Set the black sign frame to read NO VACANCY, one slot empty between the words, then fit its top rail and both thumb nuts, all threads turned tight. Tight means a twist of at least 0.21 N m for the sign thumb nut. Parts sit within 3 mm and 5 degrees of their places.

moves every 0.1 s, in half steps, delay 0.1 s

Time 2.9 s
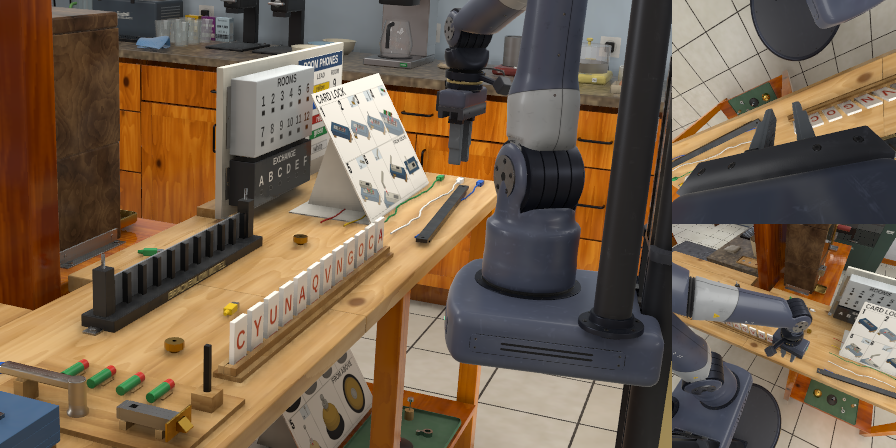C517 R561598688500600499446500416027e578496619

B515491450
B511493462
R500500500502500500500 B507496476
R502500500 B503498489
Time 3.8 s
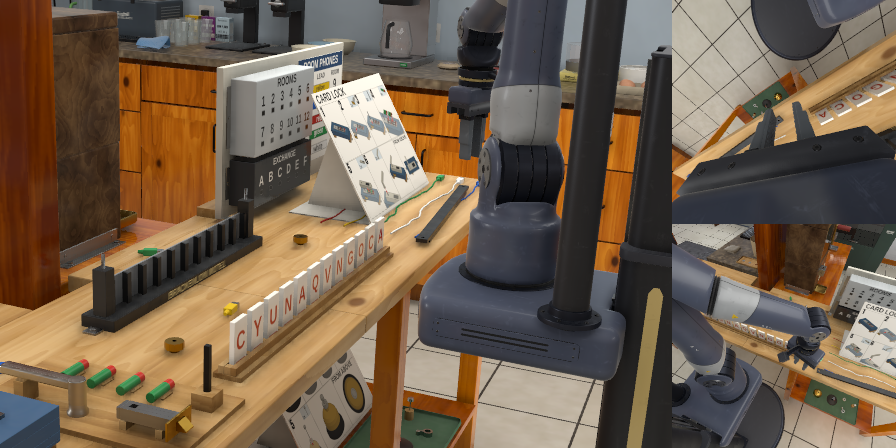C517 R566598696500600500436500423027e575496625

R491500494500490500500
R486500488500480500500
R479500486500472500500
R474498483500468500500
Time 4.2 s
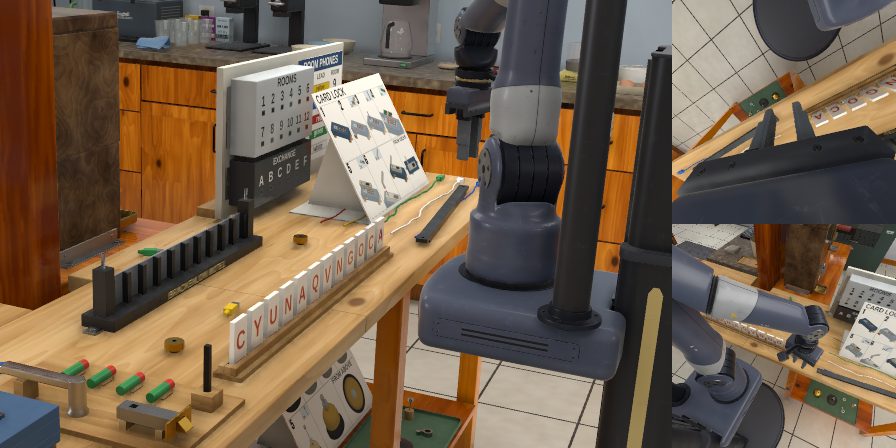C517 R564598695500600500445500417027e575496624

R472498481500464500500
R472500479500462500500
R472500481498464500500
R472500481498464502500
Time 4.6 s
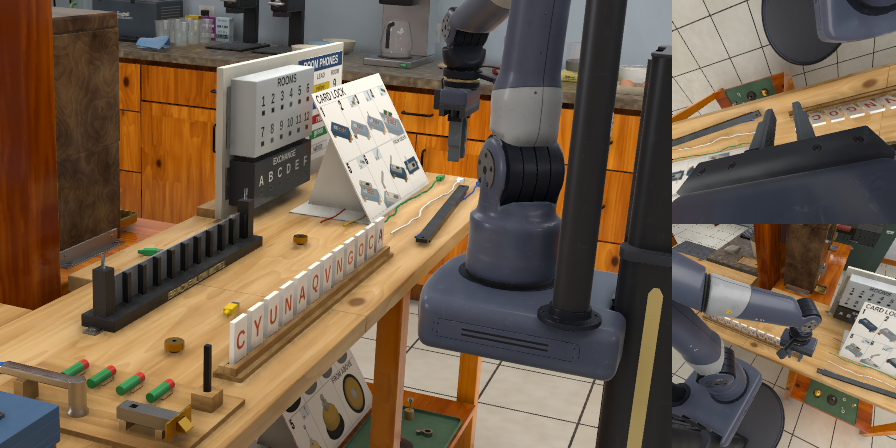C517 R558598690501600500470501405027e576496621

R472500481500464502500
R472500479500464500500
R472500479500464500500
R472500481500464500500
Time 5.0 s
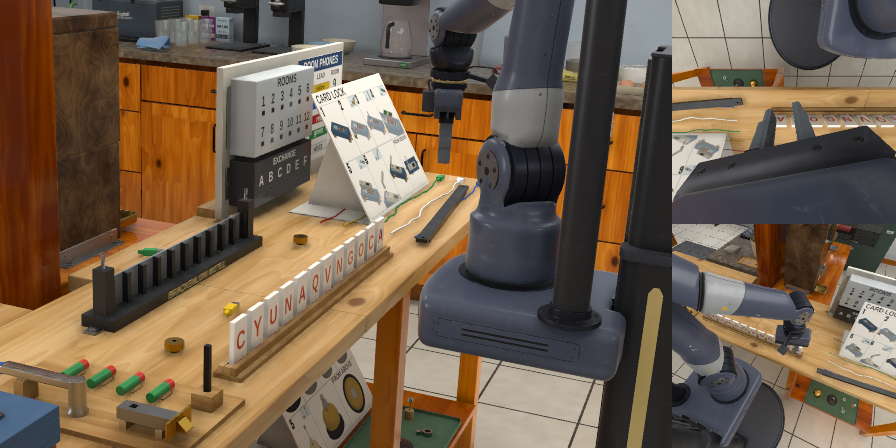C517 R551598686500600500497500400027e578496619

R474500481500464500500
R472500481498464500500
R472500481498464502500
R472500481500464502500
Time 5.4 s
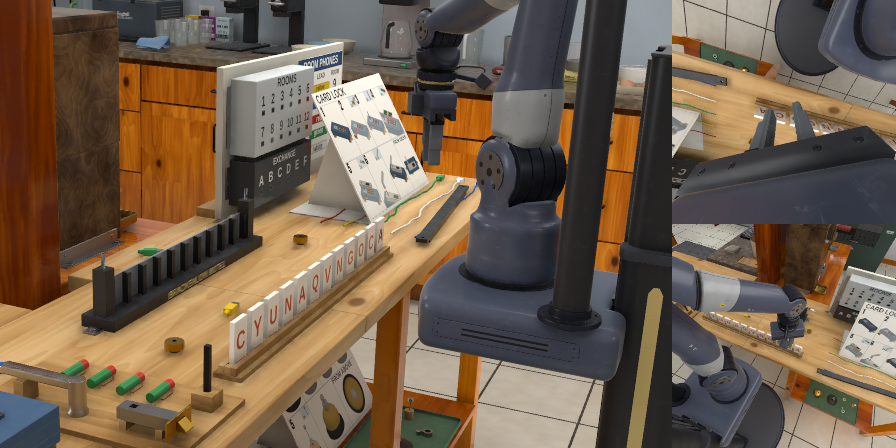C517 R545598682501600500525500403027e579496619

R472500479500464500500
R474500479498464500500
R474500479498464500500
R473502477500464500500
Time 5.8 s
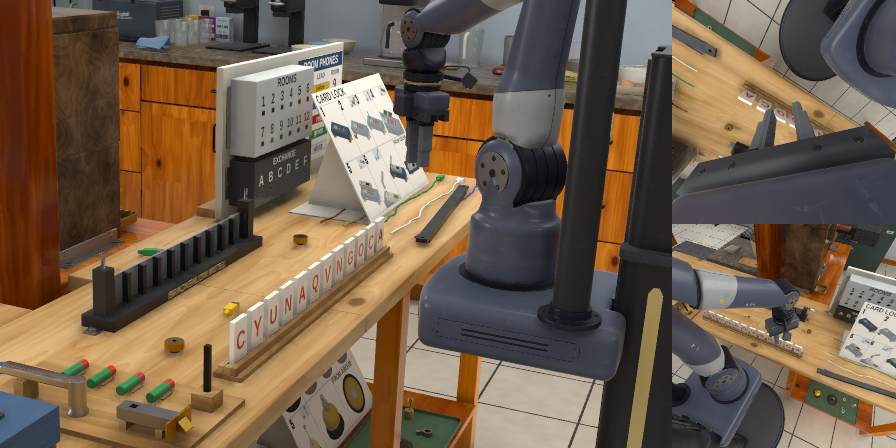C517 R539598677500600500550500414027e581496619

R471502477500464500500
R473502477498464502500
R473504477498462502500
R473504475500464500500
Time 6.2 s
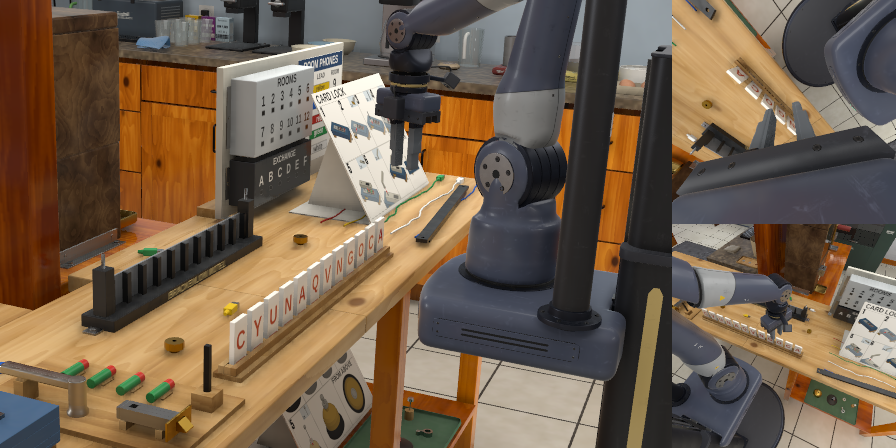C517 R533598672500600500573500431027e581496620

R472504473500464500500
R472504473500464500500
R474506472498466500500
R469508467498476502500
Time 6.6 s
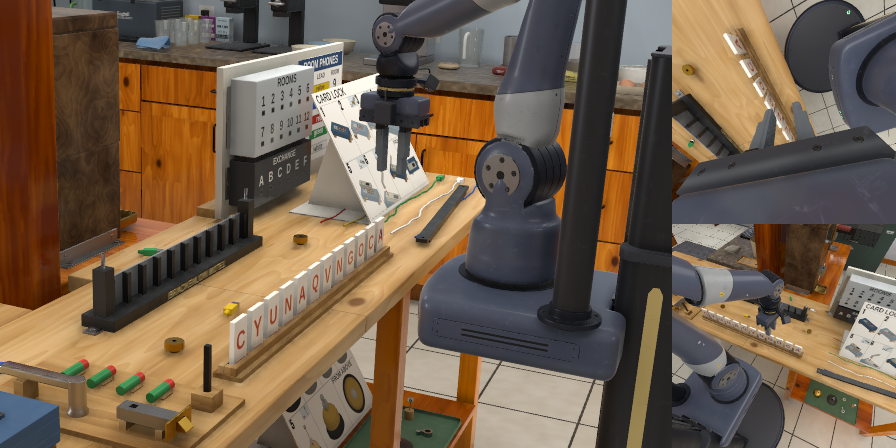C517 R527599666501600500589499454027e581496622

R463510456500486502500
R453514438500492500500
R447520423
R445526415
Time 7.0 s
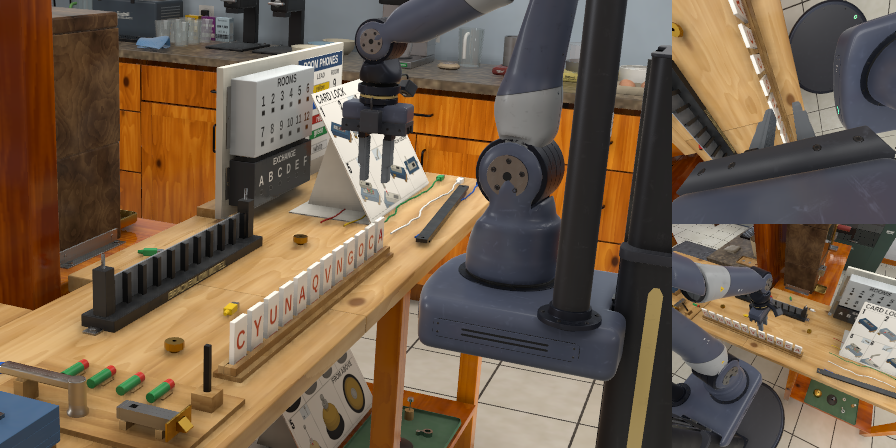C517 R518602654501600501593500464027e579496625

R447528412
R449530412
R451530412
R452530409
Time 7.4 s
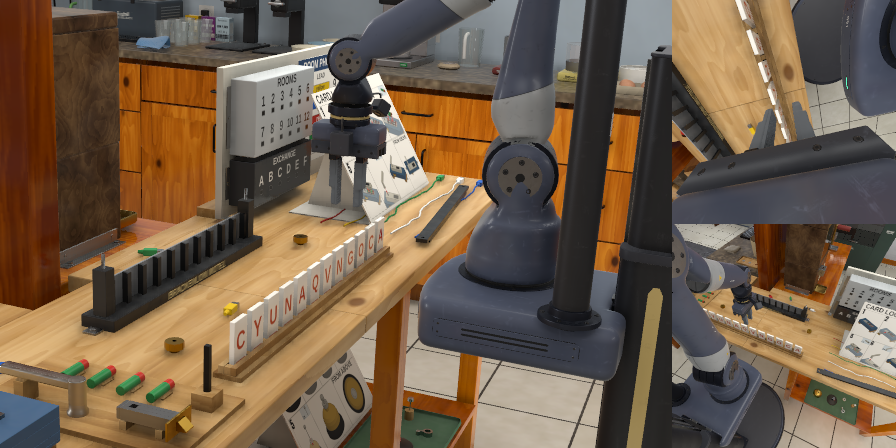C517 R506609635501600501593500464027e568496627

R450530410
R451532414
R451536416
R457540423
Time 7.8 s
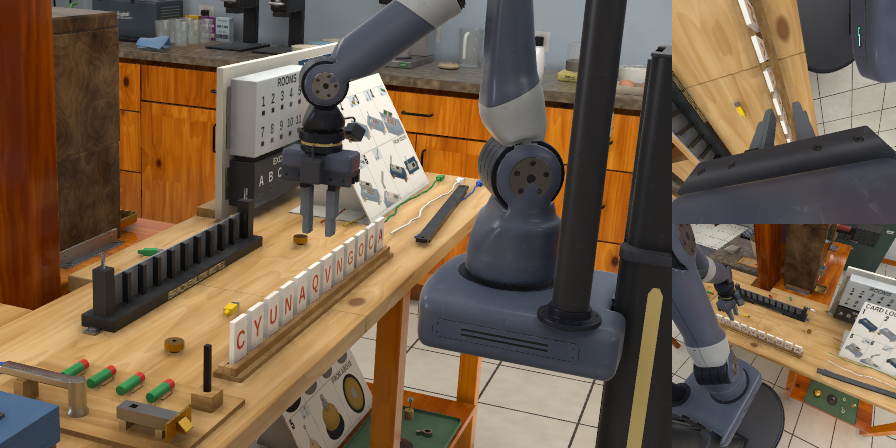C517 R495616616501600501593500464027e552498623

R463544434
R478538457
R490530481
R497516494
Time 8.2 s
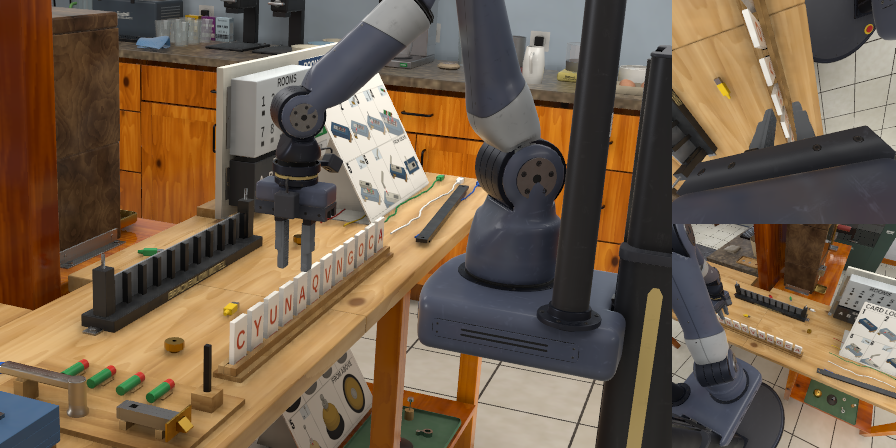C517 R489624604501600500593500464027e541503617

R500504500
hold
hold
hold
hold
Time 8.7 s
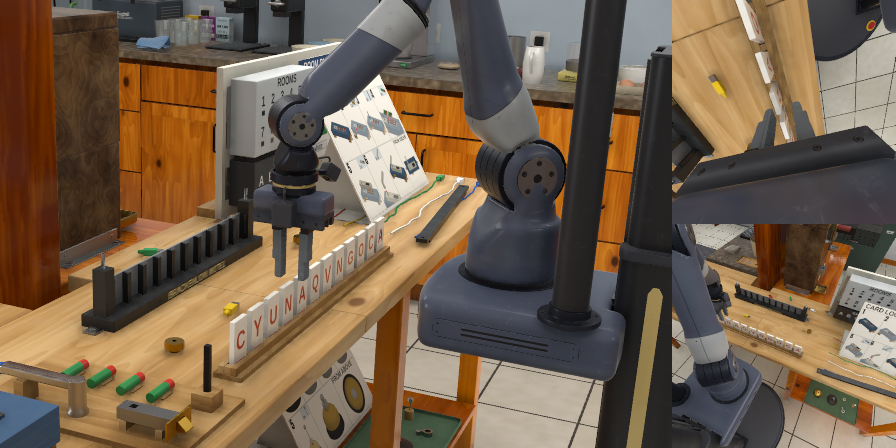C517 R488626603500600500593500463027e540503617

R501498504
hold
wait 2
R499506506500502500500
R496514511
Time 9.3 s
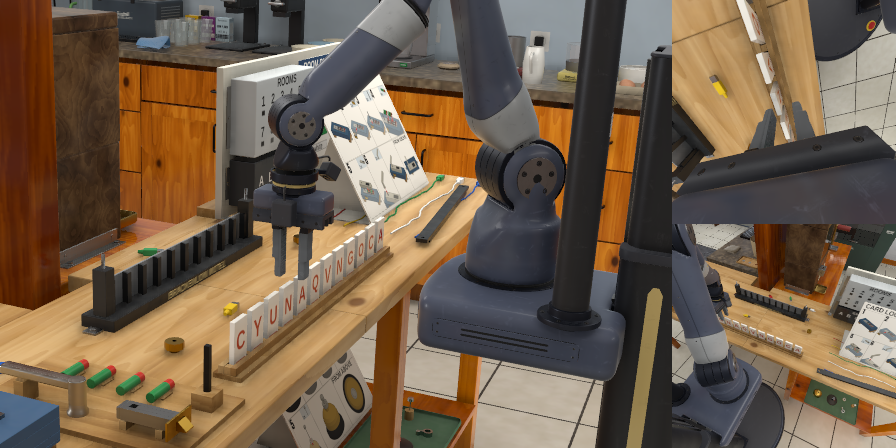C517 R488626604500600500593500463027e540503617

R492526514500504502500
R492534514
R498532509
R501522504
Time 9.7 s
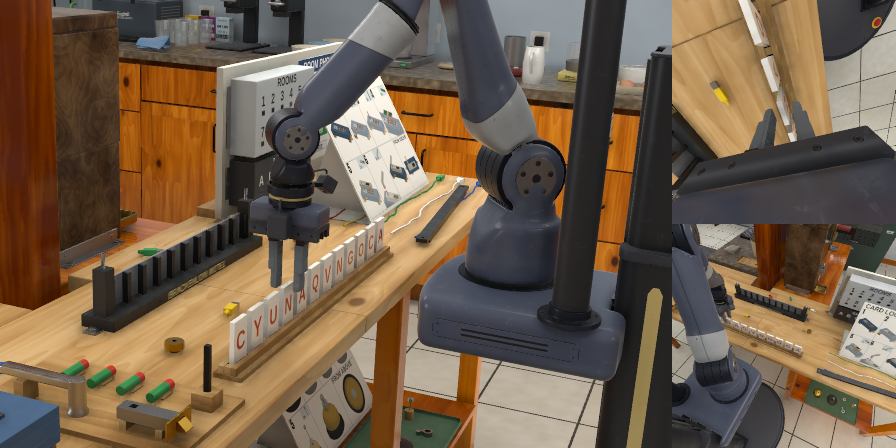C517 R486633606500600500592500461027e534506617

R500510502
hold
hold
R502498500500500500474
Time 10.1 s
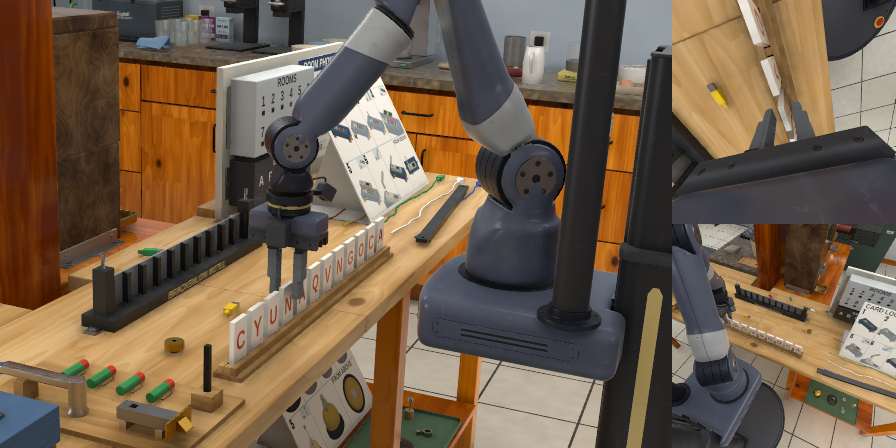C517 R486634606499600500592501461027e533506617

hold
hold
hold
hold
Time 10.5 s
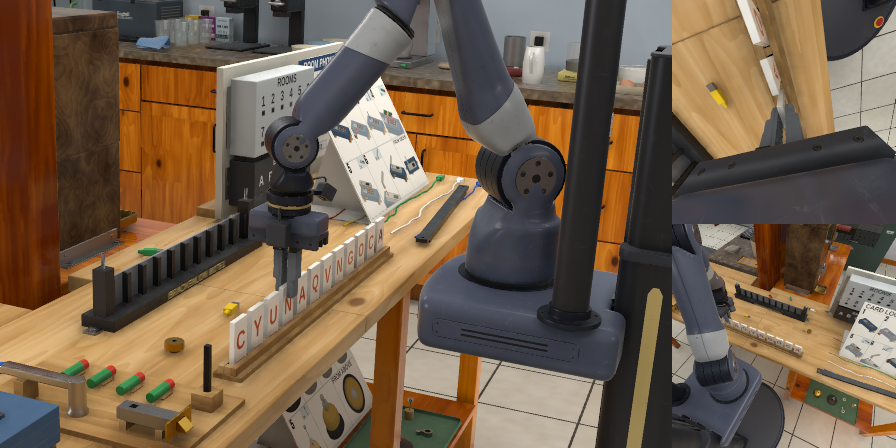C517 R486634606499600500592500461007e533506617

hold
R502496502
R502486502
R500468502
R493440503
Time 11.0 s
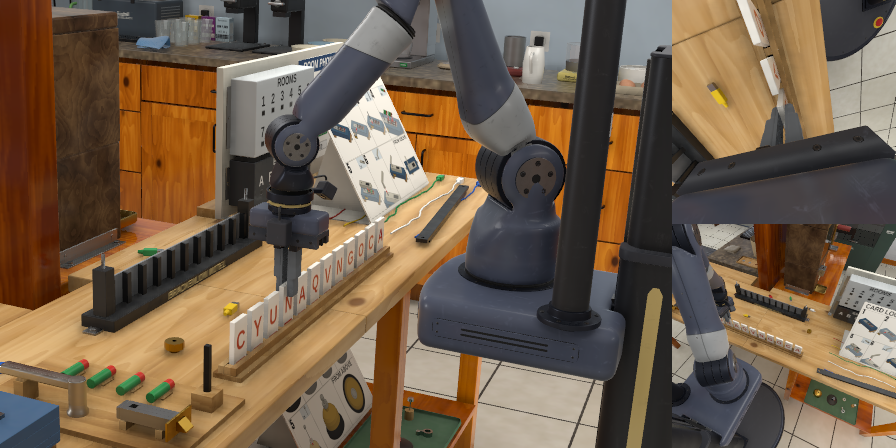C517 R487632606499600500592500461007e536505617

R485420507
R470422512
R450434516
R426454516
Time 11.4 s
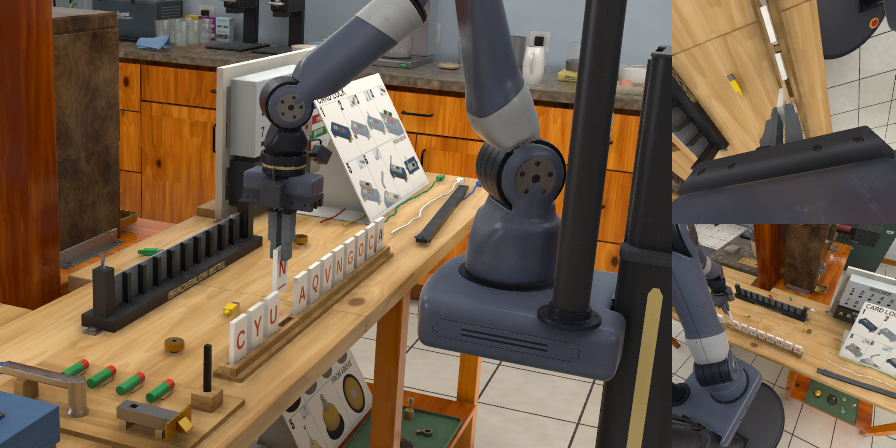C517 R481616608499600500592501461007e543502620

R405472516
R395484514
R394490512
R394494512
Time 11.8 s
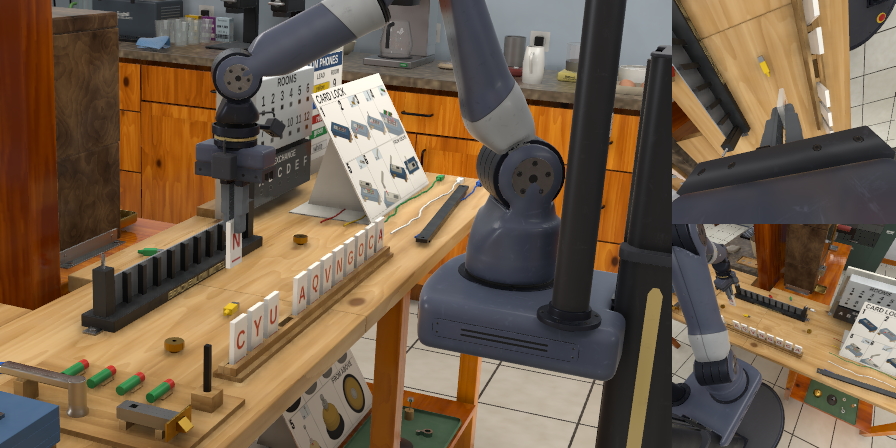C517 R460610611500600500592500461007e529508620

R396496512
R396498512
R397500514
R403510512
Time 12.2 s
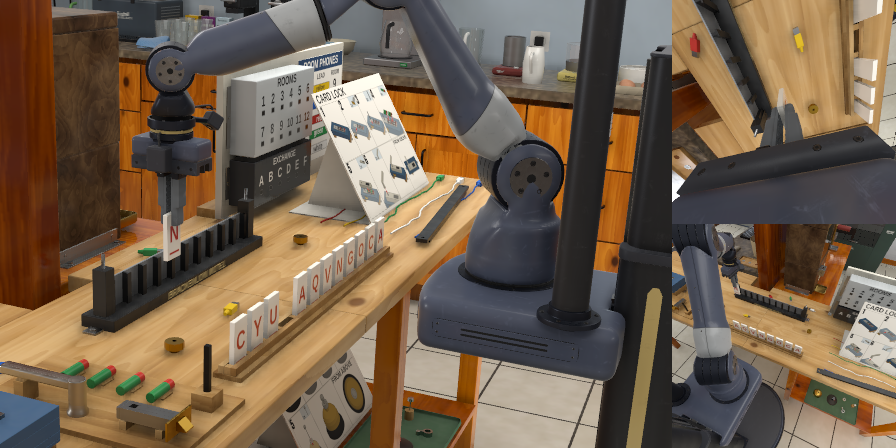C517 R436609614500600500592500461007e512521621

R418520509
R448526506
R478526504
R496514503
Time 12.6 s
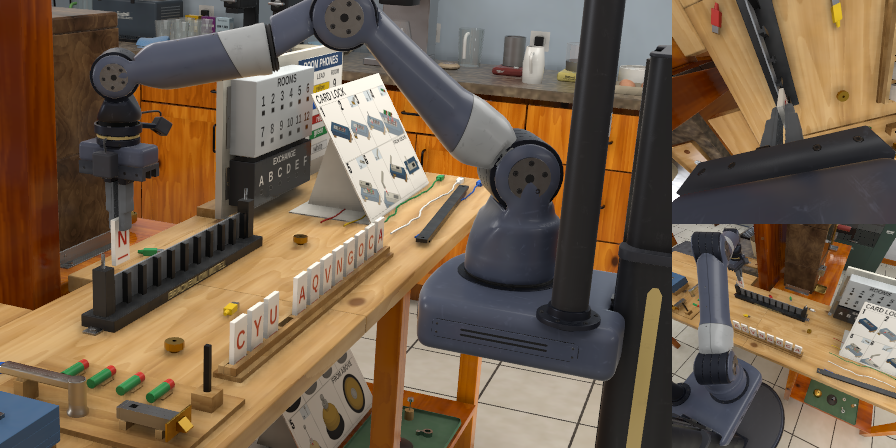C517 R421614615500600500592500461007e502532621

hold
hold
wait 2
R504498499
R504496499
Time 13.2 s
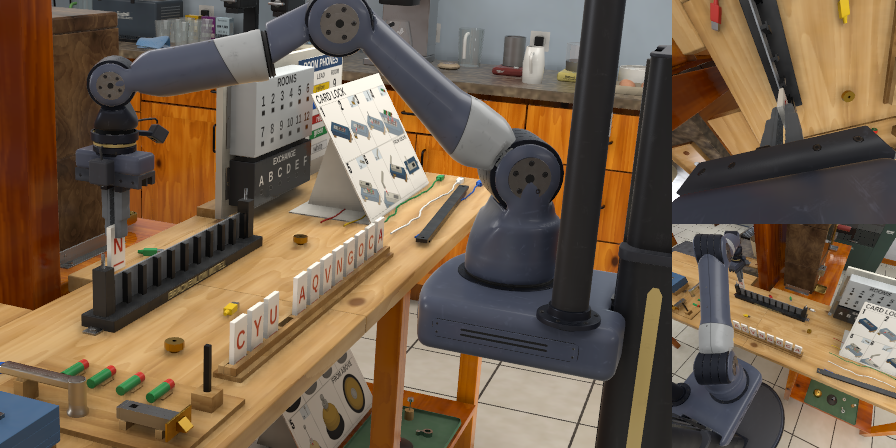C517 R421616616500600500592500461007e501533621

hold
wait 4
R504498501
hold
hold
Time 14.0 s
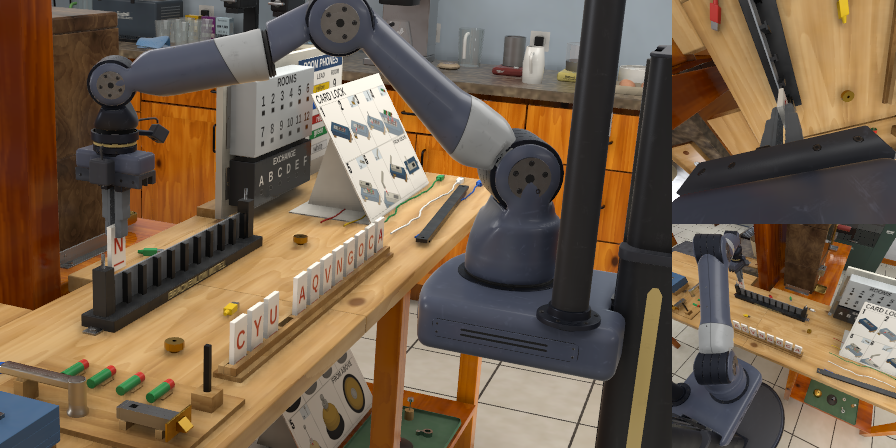C517 R421616615500600500592500461007e502532621

R502504502
R504510501
R504516501
R502522502
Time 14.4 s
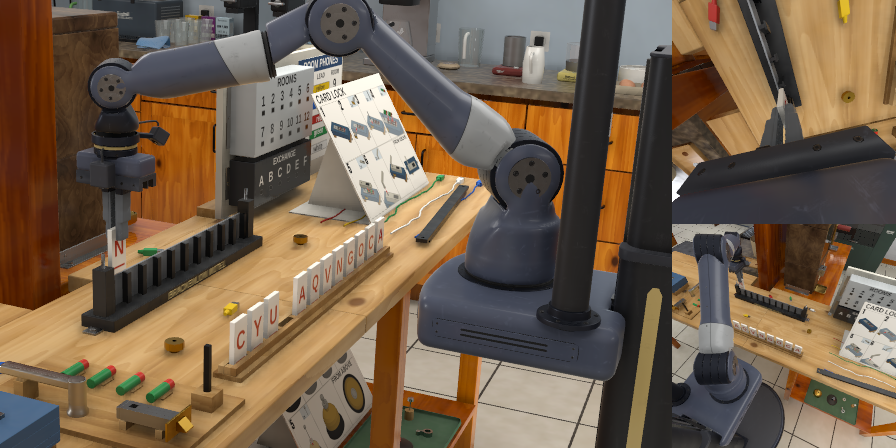C517 R421617615500600500592500461007e501533621

R502534502
R504542501
R504540501
R502536502
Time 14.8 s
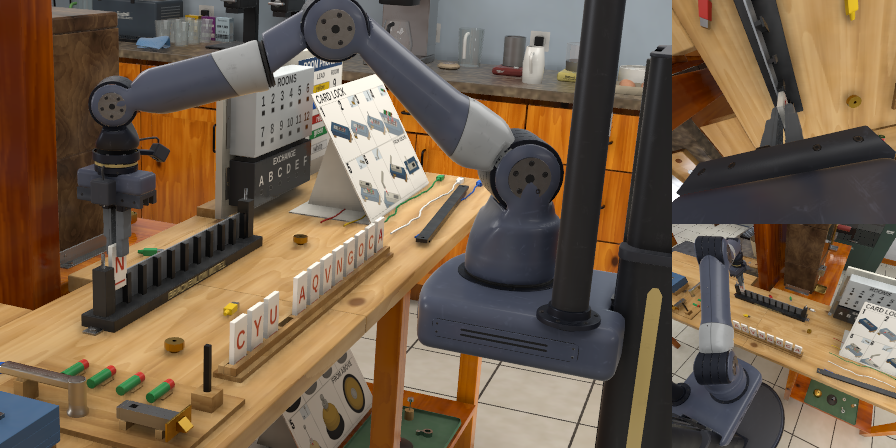C517 R421625616499600500592501461007e499536621

R502528502
R504518501
hold
hold
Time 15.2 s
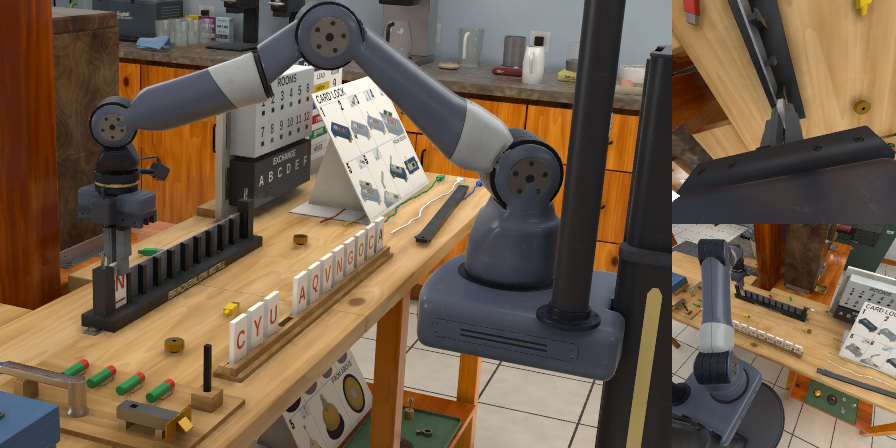C517 R421631616499600500592501461007e498537621

R502502502500500500519
hold
hold
hold
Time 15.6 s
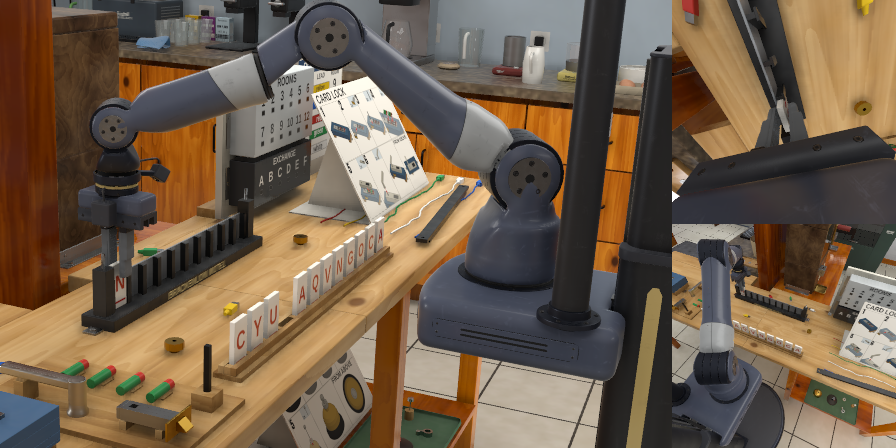C517 R421631616499600500592501461025e498538621

hold
hold
R502482500
R504468501
R514454508
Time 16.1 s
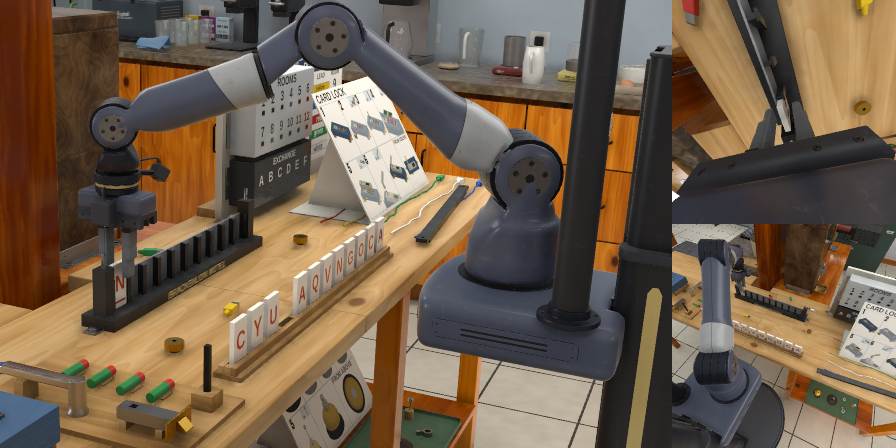C517 R421629615499600500592501461026e499536621

R528448519
R554456537
R577472551
R590484558
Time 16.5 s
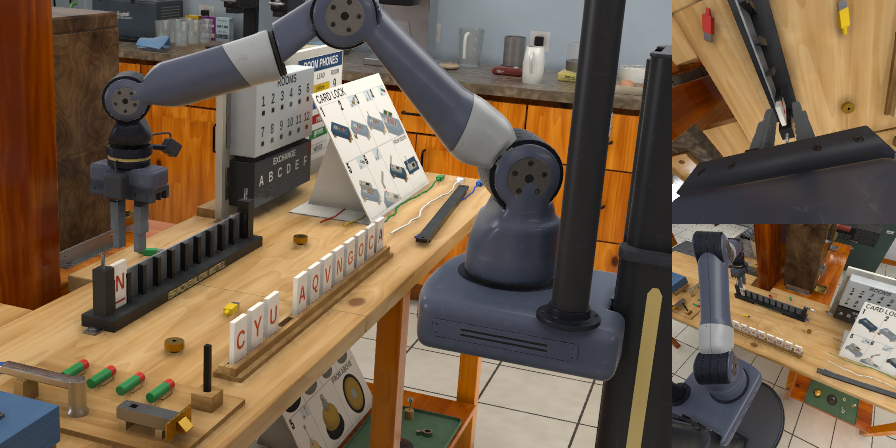C517 R430620621499600500592501461026e508524624

R593492562
R593496562
R593498562
R593498562
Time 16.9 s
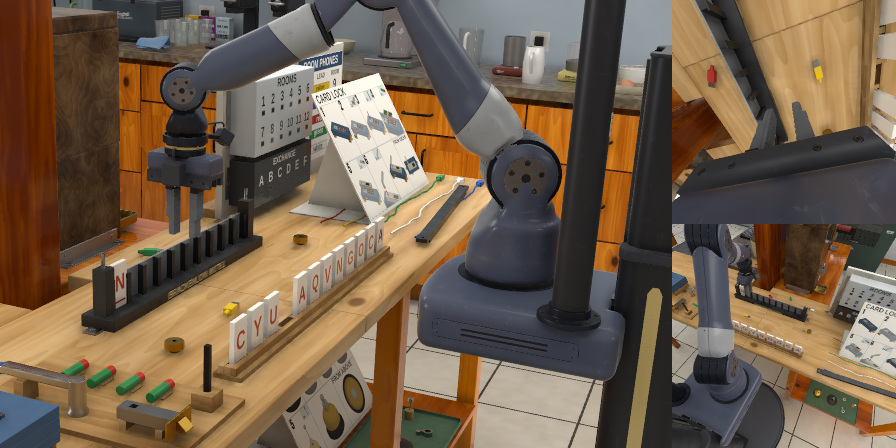C517 R450619634499600500592501461026e522512630

R591496560
R593496562
R591498562
R593498562
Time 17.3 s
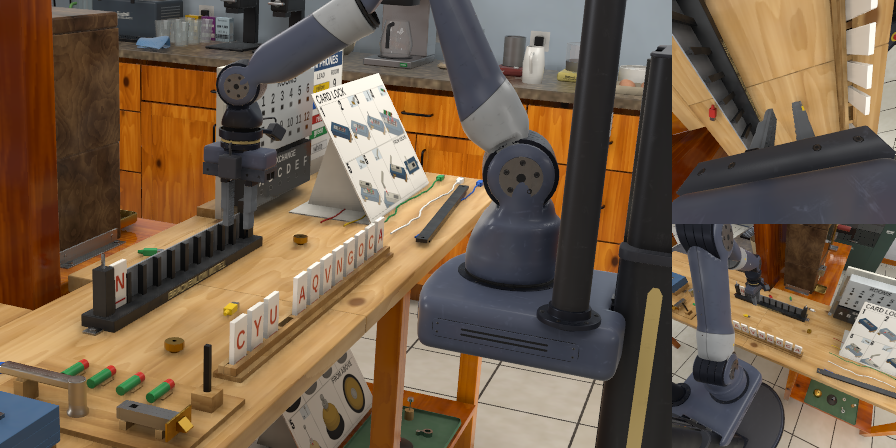C517 R470619648499600500592501461026e535505635

R593498562
R593496562
R591498560
R591500560
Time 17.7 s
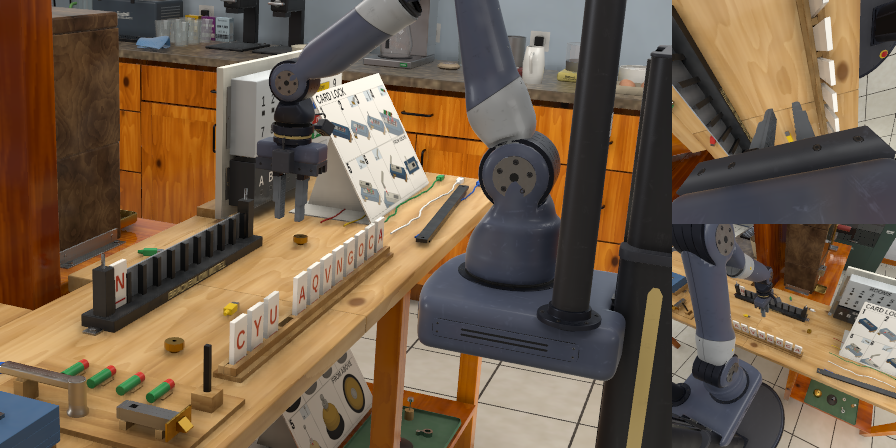C517 R491618661499600500592501461026e548500638

R591502562
R591512562
R584526557
R561546541
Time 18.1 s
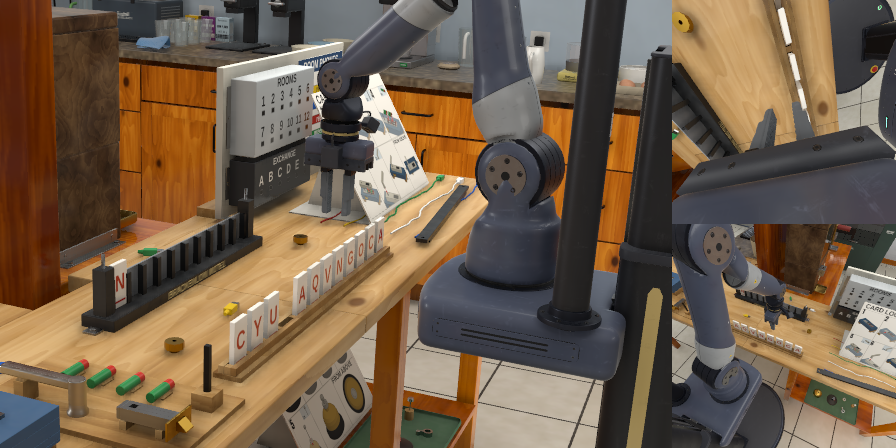C517 R511621674499600500592501461026e556499642

R535560524
R514554512502500498500
R503536506
R500518500
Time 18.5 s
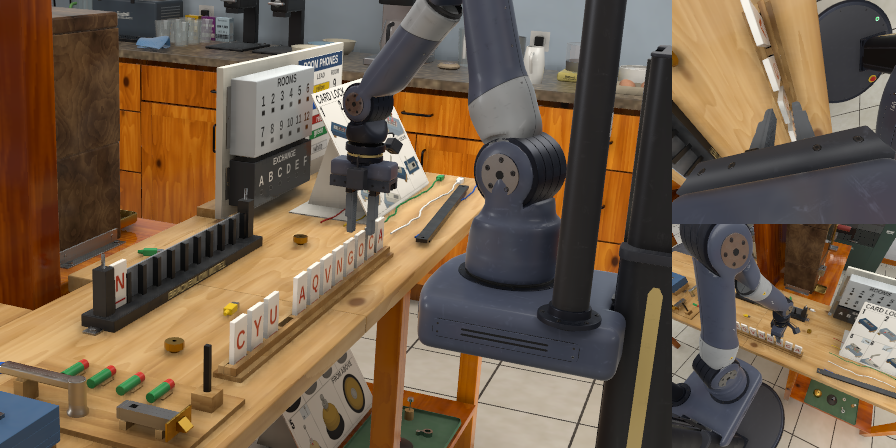C517 R517632678500600500592500461026e549502649

R500506500
hold
hold
hold
hold
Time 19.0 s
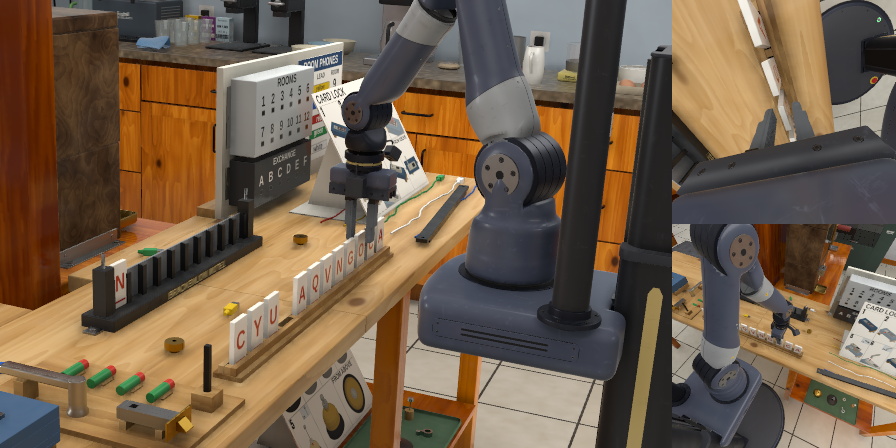C517 R517633678500600501592500461026e549502650

R500500498
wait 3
R500502498500500500474
R499502496
hold
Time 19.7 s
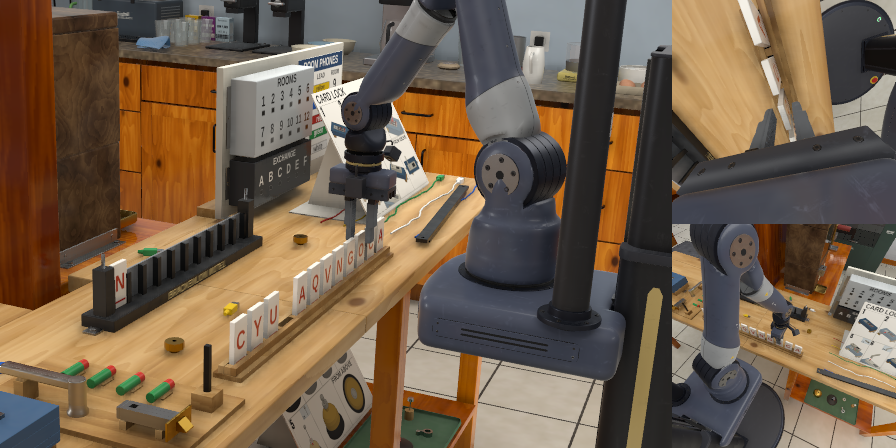C517 R517634678500600501592500461021e548502650

R500498498
R500486500
R500470500
R496446503
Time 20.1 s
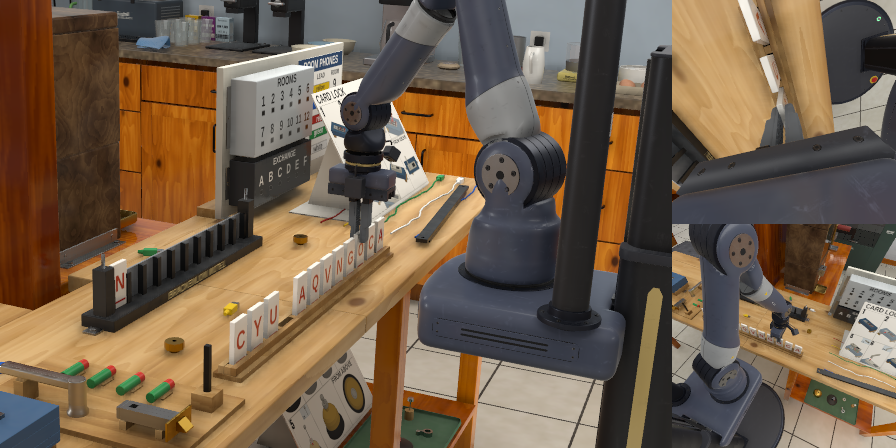C517 R517632677500600501592500461007e551501647

R489426504
R476424504
R462436501
R440452485
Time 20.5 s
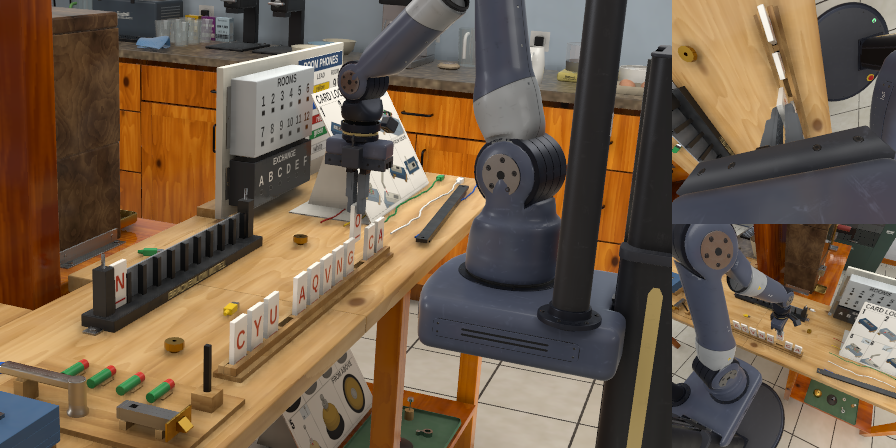C517 R513617678500600501592501461007e558498640

R422468466
R414482453
R413492447
R414496445
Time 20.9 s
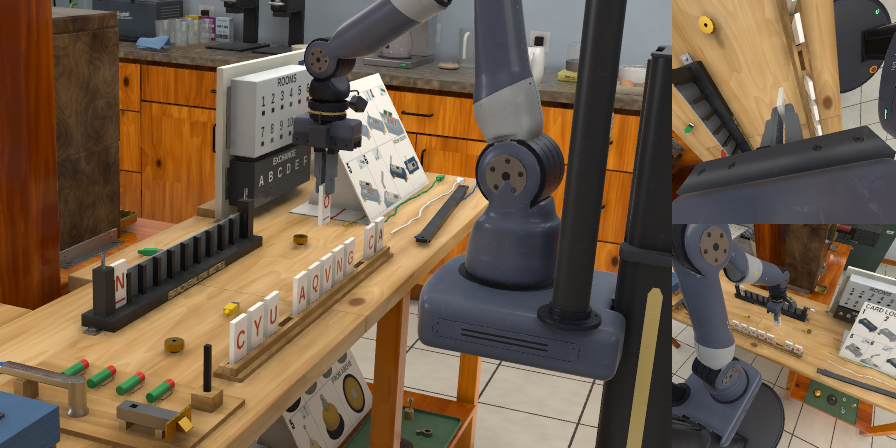C517 R496610670500600501592500461007e551499638

R414498443
R414498443
R414498443
R416498443
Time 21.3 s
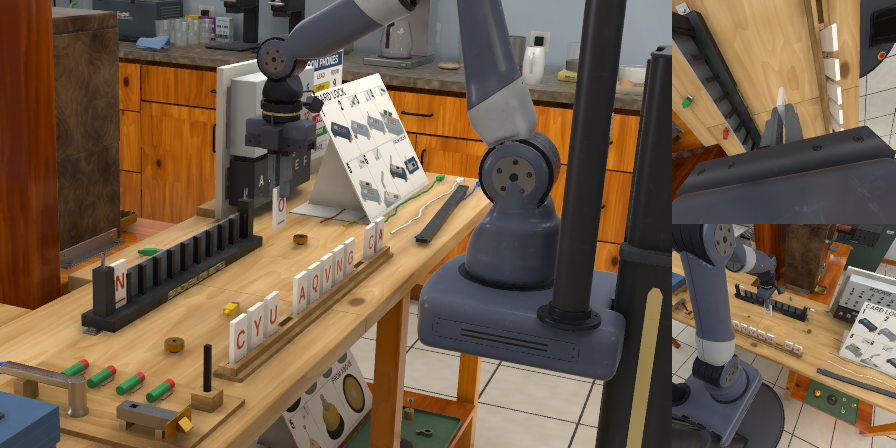C517 R476610658500600501592500461007e540503637

R414498443
R414498443
R416498443
R414496443
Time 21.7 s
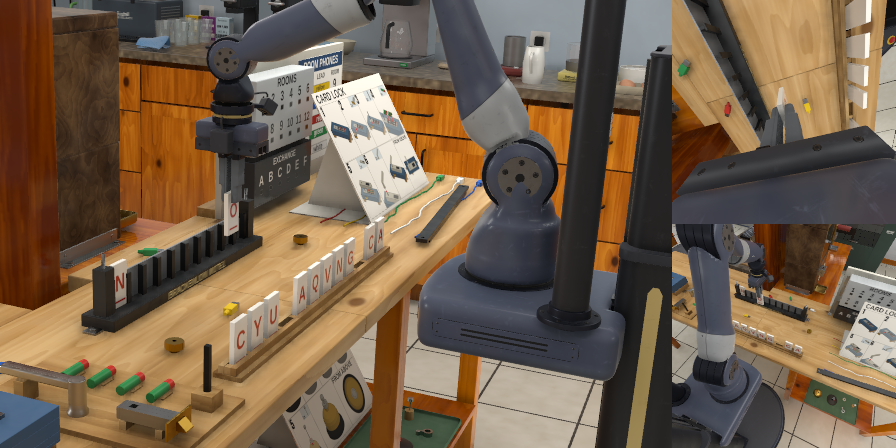C517 R457609646500600501592500461007e527509633

R414496445
R416498445
R418502444
R425512449
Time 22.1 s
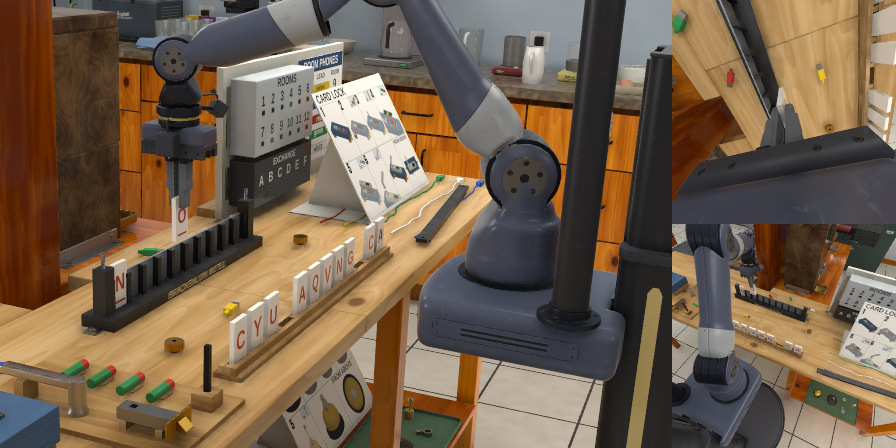C517 R438609633500600501592500461007e513519628

R435524457
R461528475
R486524488
R498512498
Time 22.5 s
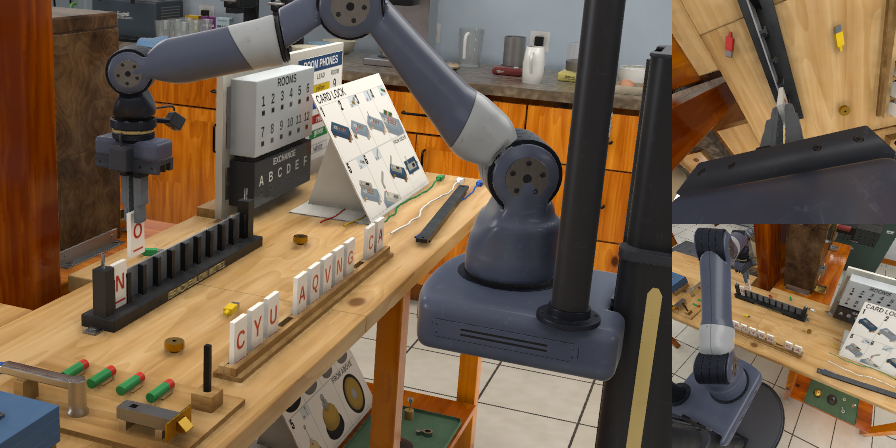C517 R425614625500600501592500461007e505528625

hold
hold
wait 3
R505498503
hold
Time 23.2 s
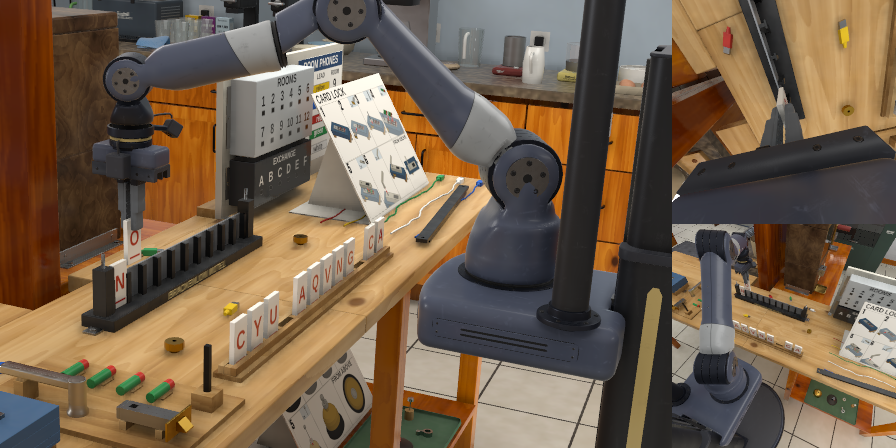C517 R425615625500600500592500461007e505528625

hold
hold
R504502501
R504510501
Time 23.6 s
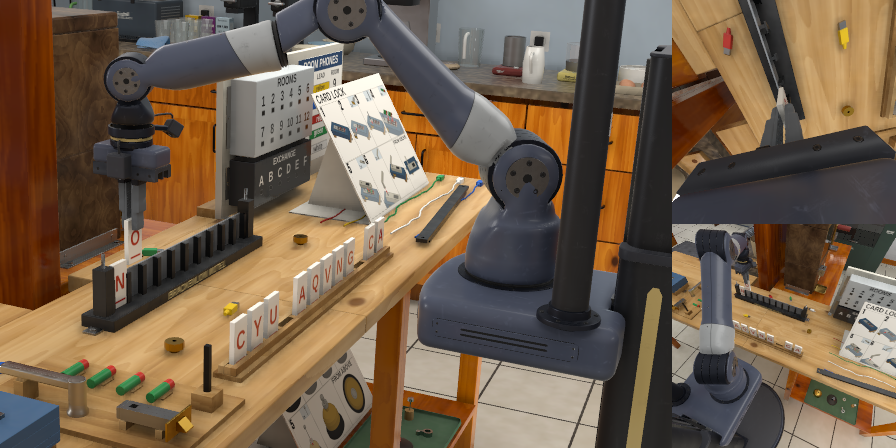C517 R425616625500600500592500461007e505528626

R502516502
R502522500
R502532500
R502540502
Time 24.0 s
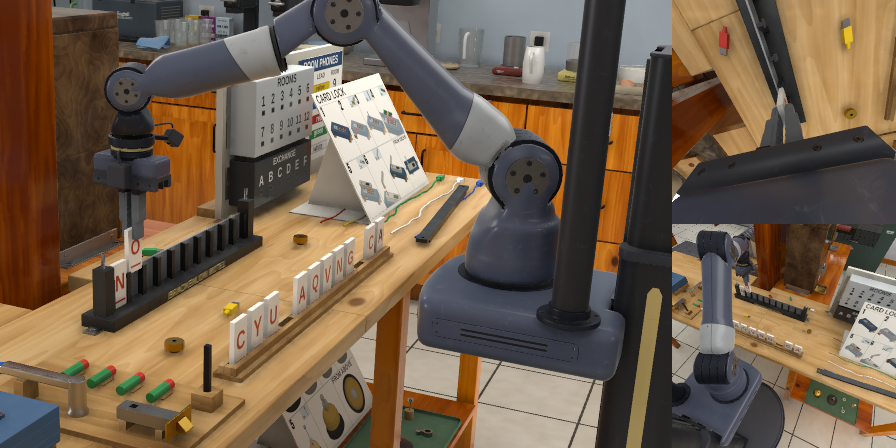C517 R425621625500600500592500461007e503530625

R502542502
R502538502
R502528502
R502516502
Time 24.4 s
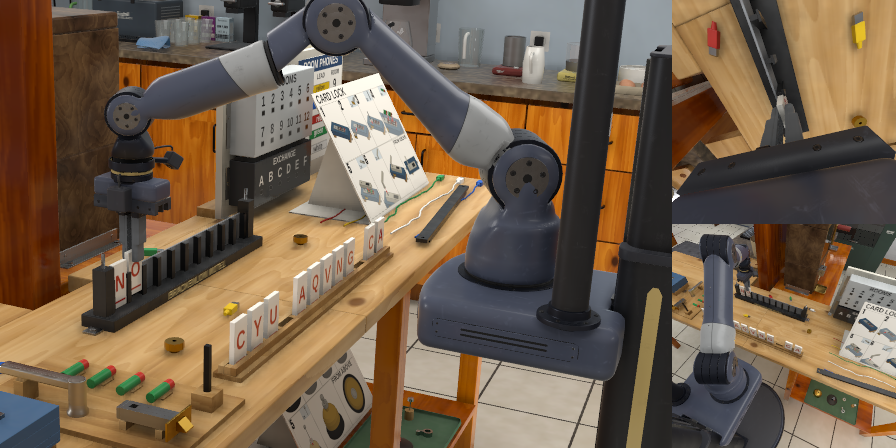C517 R425630625500600500592500461007e501534625

R504506501
hold
hold
R502502500500500500519
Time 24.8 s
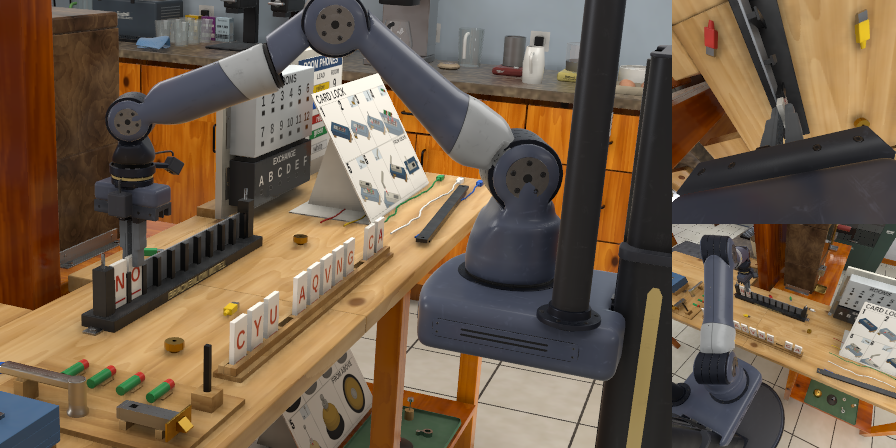C517 R425630625499600500592501461007e501534625

hold
hold
R502496502
hold
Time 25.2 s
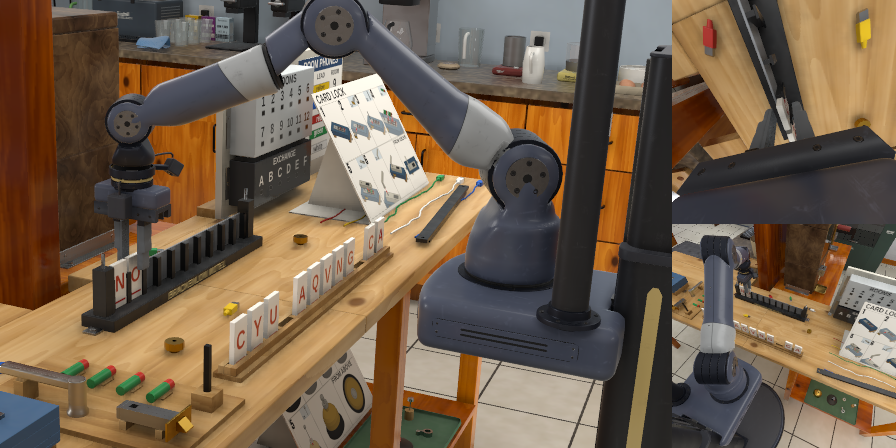C517 R425631625500600500592501461026e500534625

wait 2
R502484502
R504468501
R515454503
R532450508
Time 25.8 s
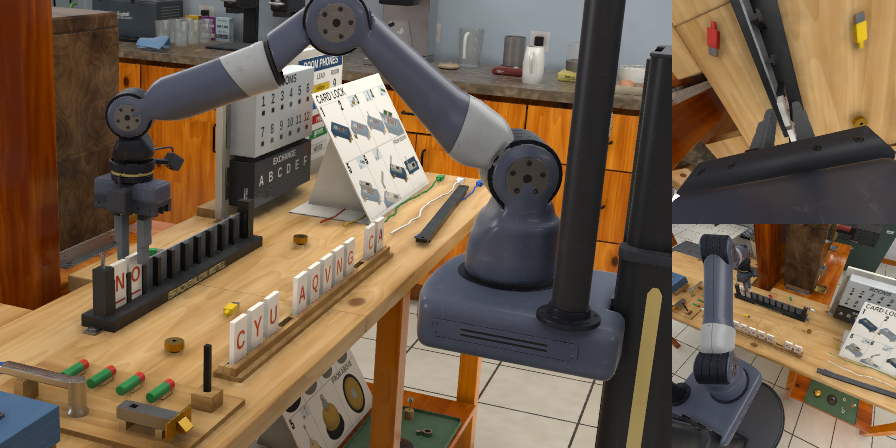C517 R426626625499600500592501461026e503531626

R562458515
R592472521
R606484523
R608492524
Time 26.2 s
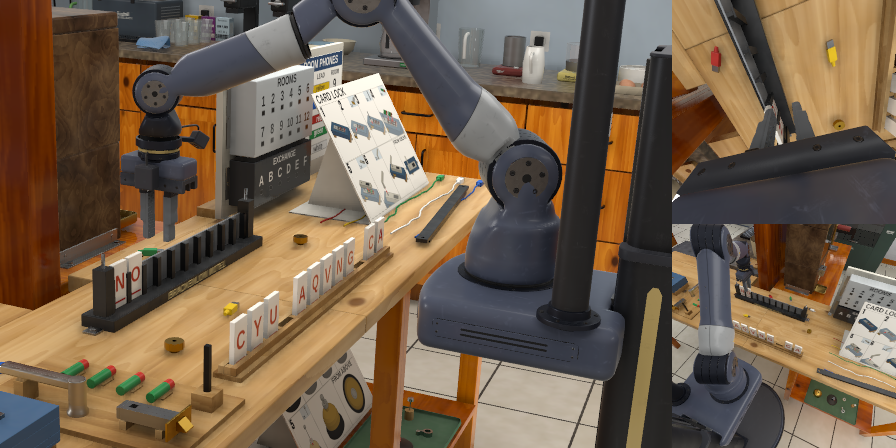C517 R441619629499600500592501461026e516517627

R609496526
R609498526
R608498524
R608498524
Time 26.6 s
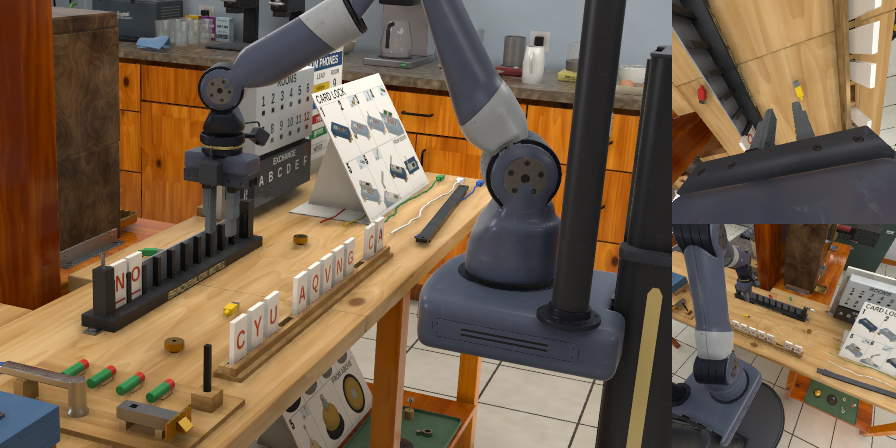C517 R465619634499600500592501461026e532506629

R608498524
R606502524
R606512524
R598526522
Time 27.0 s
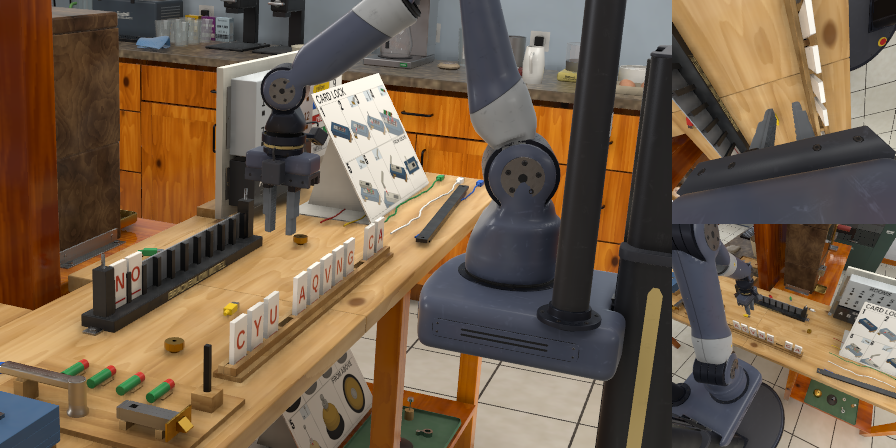C517 R488619639499600500592501461026e548500631

R570544517
R541558511
R517554505
R504538501
